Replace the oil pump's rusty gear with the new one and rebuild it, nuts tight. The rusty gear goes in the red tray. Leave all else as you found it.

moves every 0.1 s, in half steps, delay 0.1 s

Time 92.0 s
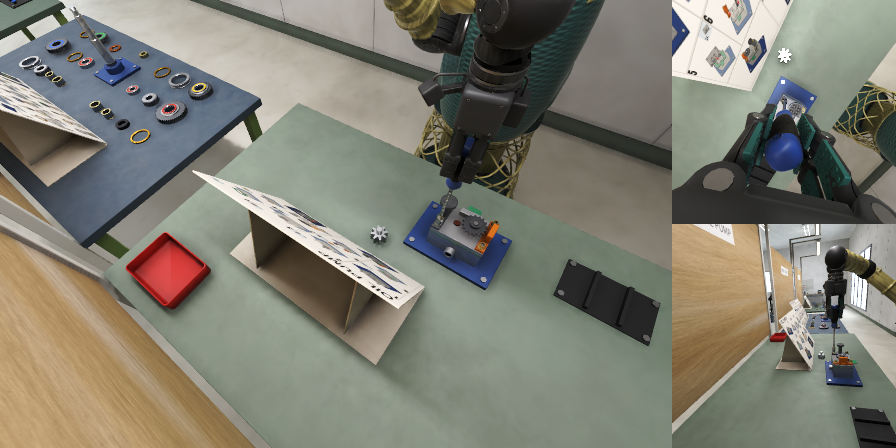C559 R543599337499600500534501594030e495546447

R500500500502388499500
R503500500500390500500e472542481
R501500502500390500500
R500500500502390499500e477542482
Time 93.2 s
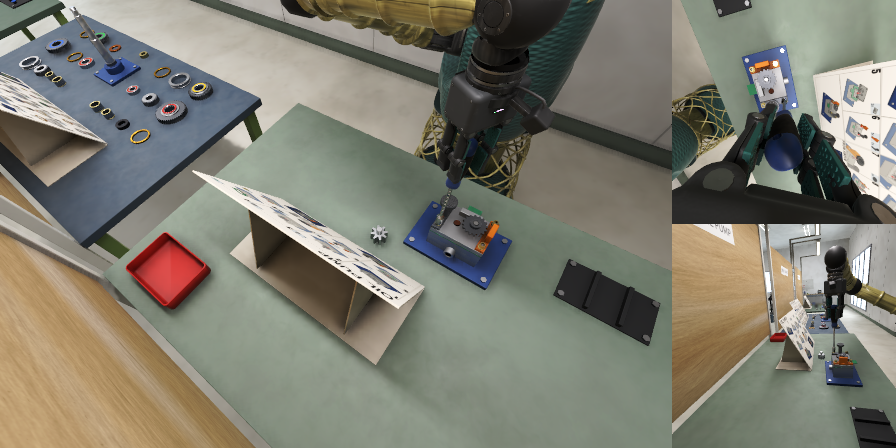C559 R543599337501600500409501459030e481571436

hold
R500500500500506503500
R500498500498510501500
R500482500498508501500
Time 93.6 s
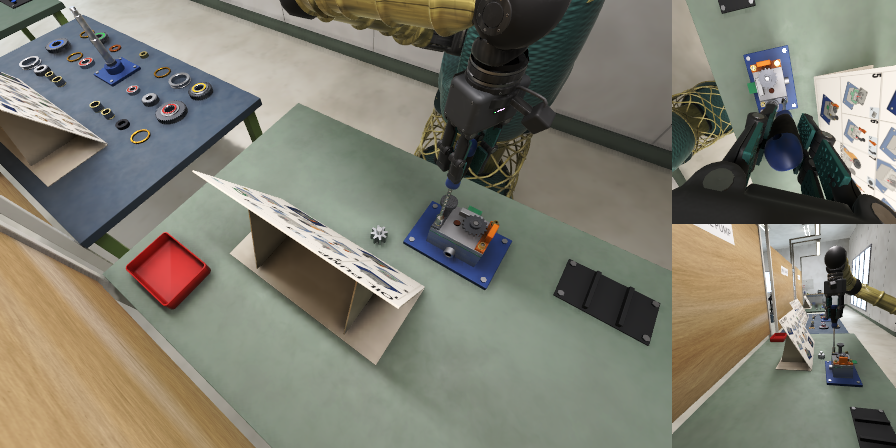C559 R543599337501600500408501460030e480572435

R500462500500508503500
R502438503500528503500
R505426504500554500500e529454509
R506436505500578500500e528454515
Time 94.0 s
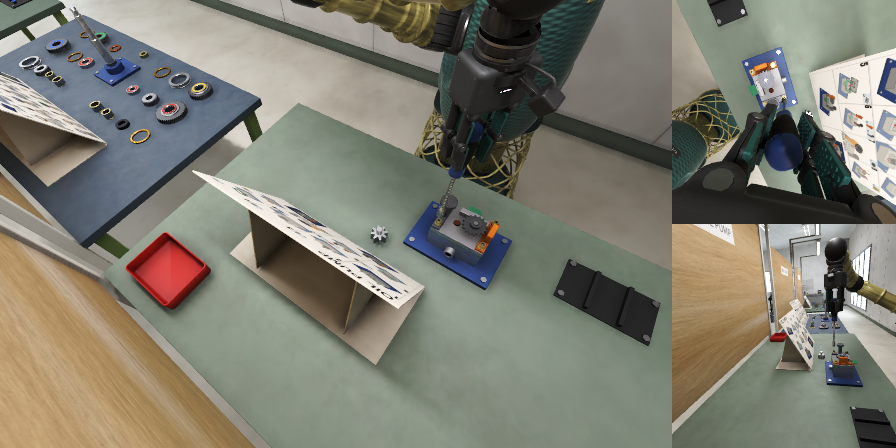C559 R543589338500600500403500476030e483567437

R506462505500592500500e524456517
R506478505498598501500e519460523
R506488508498600501500e517462524
R506494508500600500500e517462524
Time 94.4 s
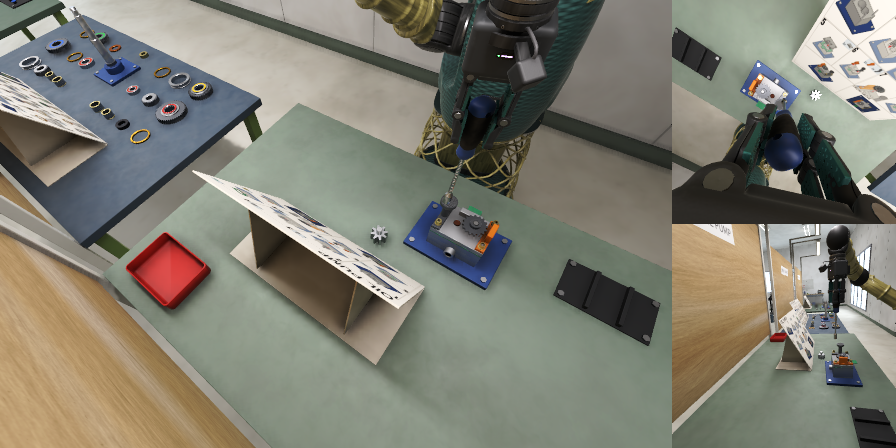C559 R544581339500600499410500544030e489557440

R507498507499600498500e518464522
R507500507500600500500e519464523
R506500508500600500500e522462524
R506498505500600500500e526462526
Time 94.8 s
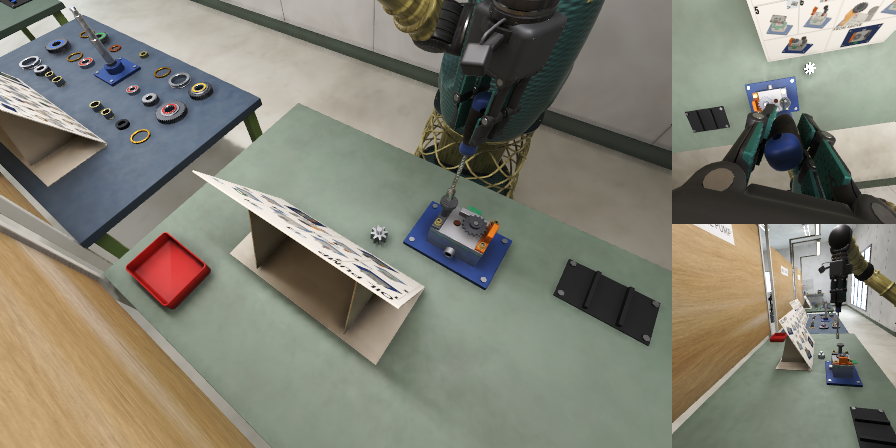C559 R545581340500600500465500594030e492549445

R506498505500600500500e527462525
R507500507500600500500e530462525
R506500508500598500500e531460527
R506500508498598501500e536460526
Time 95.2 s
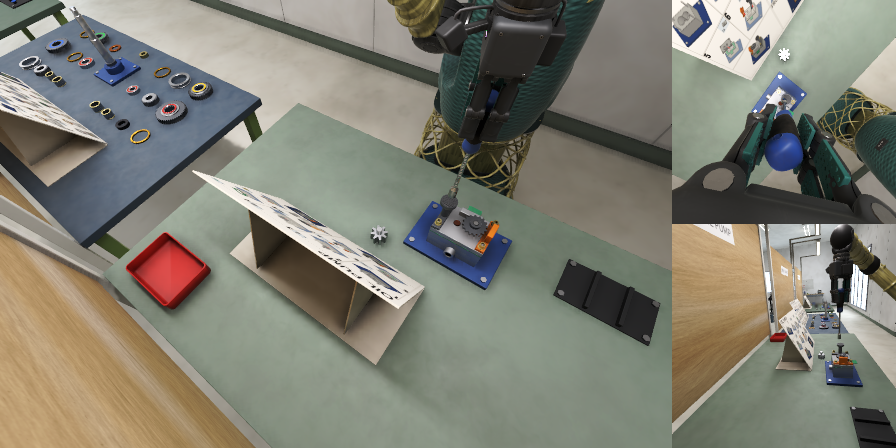C559 R547582342500600500538500592030e498541450

R507498507498600501500e539460526
R507498507500600500500e542460524
R505498507500600500500e546460523
R505500507500600500500e549460524
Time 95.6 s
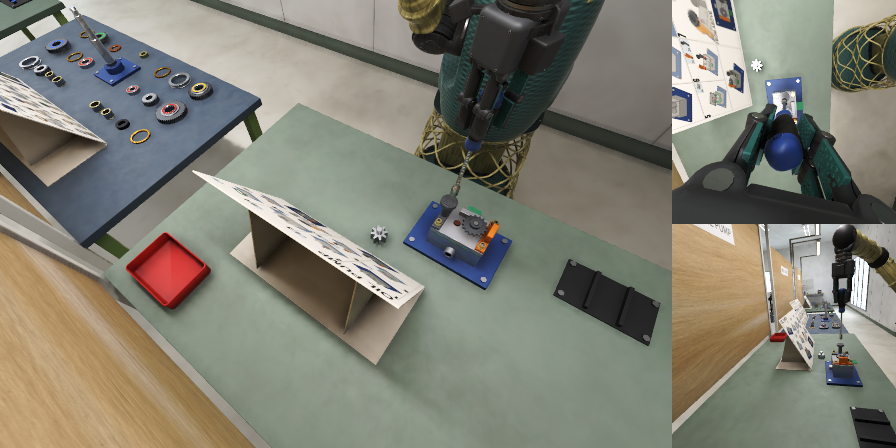C559 R548582343500600500591500541030e507532456

R506500508500600500500e554460523
R507498507500600500500e558462522
R507498507500600500500e562464522
R505500507498600501500e566464519
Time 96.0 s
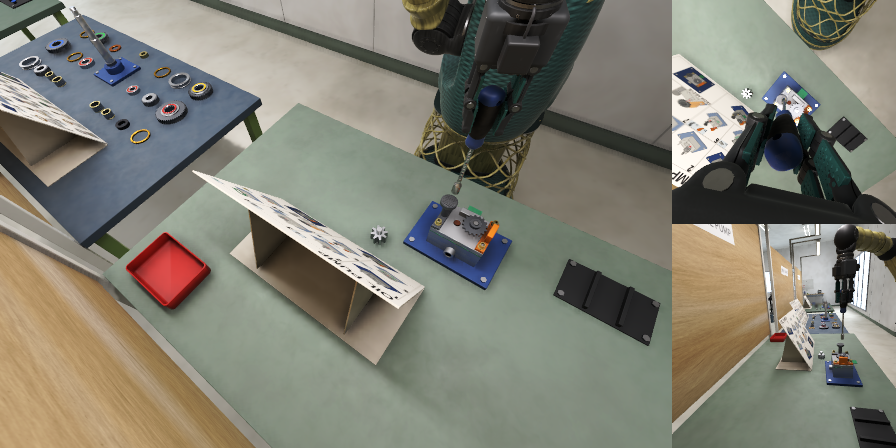C559 R549582345500600500594500467030e518524461

R505500507498600501500e570464519
R507498507500600500500e575468515
R507500507500598500500e578472513
R506502508500600500500e583474512
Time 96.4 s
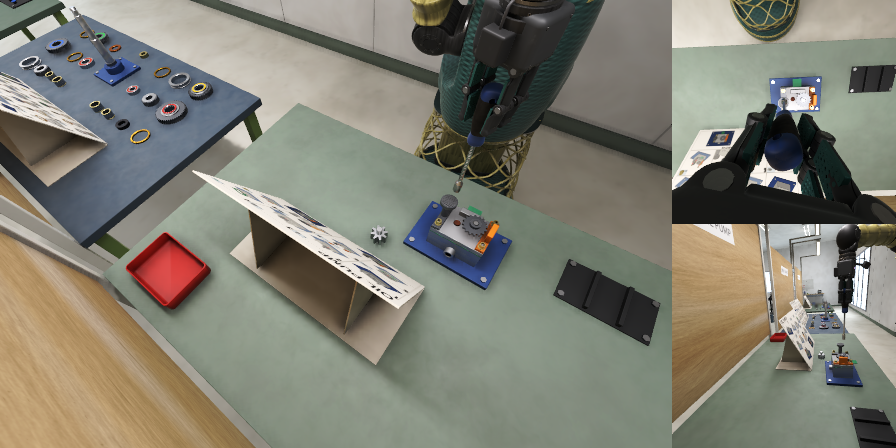C559 R550582346500600500546499411030e533516465

R506502508500600500500e586476510
R506504508501600502500e590480505
R506512505501598502500e592486501
R506526505500598503500e593490495
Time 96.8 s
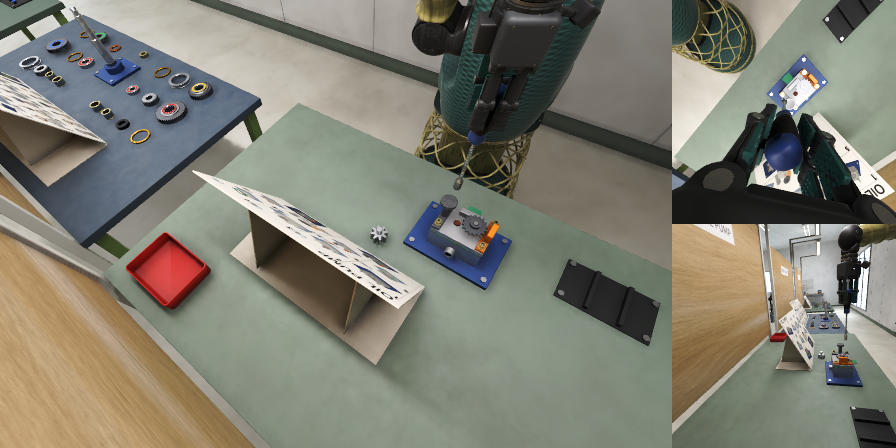C559 R551583348500600500473500404030e551511467

R505540507500594503500
R503552505500570500500
R502554503500540500500
R498536501500518500500
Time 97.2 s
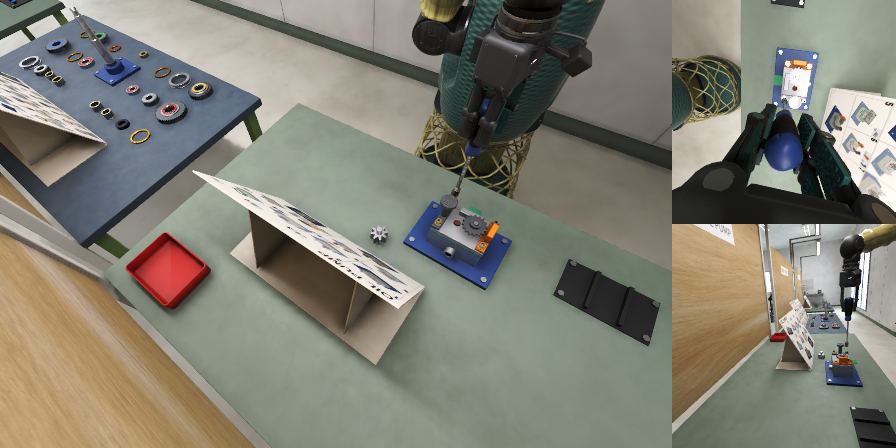C559 R553592349500600500423500436030e569510466

hold
hold
hold
hold
R501504502
